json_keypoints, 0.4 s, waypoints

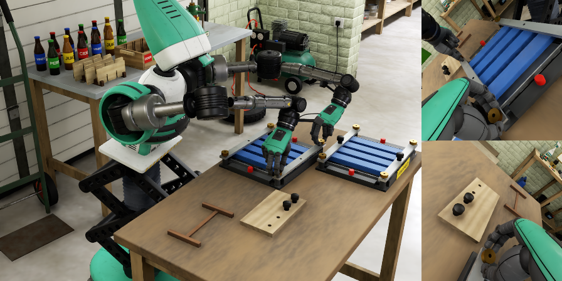R 517 -18 61, 0 0 -100, -18 -98 -1, 23, tips 14 28 124, 25 66 125, 7 66 125, -10 42 56, -22 42 51. L 579 258 61, 0 0 -100, 44 90 0, 23, tips 17 -29 124, 24 -65 125, 6 -67 126, -10 -43 56, -22 -42 51. Base. Camera 994 -1469 940, -40 80 -45, 90 44 0
{"right": {"points": [516.2, -19.0, 181.1, 520.4, 2.8, 61.2, 512.7, -39.7, 60.9], "thumb": [13.9, 27.6, 123.9], "index": [24.6, 65.8, 124.8], "middle": [6.5, 65.9, 124.5], "ring": [-10.1, 41.6, 56.0], "little": [-21.8, 41.9, 51.0]}, "left": {"points": [578.8, 258.1, 180.8, 588.1, 277.5, 60.9, 569.5, 239.2, 60.8], "thumb": [16.9, -28.8, 124.3], "index": [23.8, -65.4, 125.0], "middle": [5.7, -67.3, 125.5], "ring": [-10.4, -42.6, 55.7], "little": [-22.0, -41.9, 51.0]}, "base": [0.0, 0.0, 0.000]}

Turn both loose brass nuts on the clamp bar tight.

{"right": {"points": [516.7, -19.1, 181.5, 519.8, 5.8, 61.7, 513.8, -42.8, 61.4], "thumb": [14.3, 24.5, 123.9], "index": [24.5, 68.0, 124.8], "middle": [6.5, 67.9, 124.5], "ring": [-10.1, 40.5, 61.8], "little": [-21.3, 40.2, 55.7]}, "left": {"points": [579.3, 257.6, 181.4, 588.2, 279.4, 61.4, 570.1, 236.2, 61.4], "thumb": [15.6, -25.4, 124.3], "index": [23.9, -67.7, 125.0], "middle": [5.6, -68.8, 125.4], "ring": [-10.4, -41.1, 57.7], "little": [-21.7, -41.9, 52.5]}, "base": [0.1, 0.0, 0.000]}
